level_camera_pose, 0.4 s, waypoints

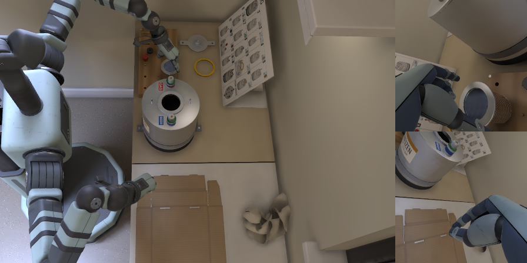R -60 1216 330, 0 100 0, 74 0 68, 0, tips 13 37 104, 14 46 105, 5 37 57, -8 35 50. L 6 1356 884, 3 100 3, -78 0 63, 60, tips 13 10 103, 13 -89 104, 5 -36 63, -8 -34 55. Base. Camera 2264, 8 91 40, 100 -9 0
R485804333500600500574500568000t500500500i500500500m500500500r500500500 L502839471503600503422500563060t500500500i500500500m500500500r500500500 B500500500

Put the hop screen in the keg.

Rt500502499i500497499 L502842473500600500423500563060m500500501
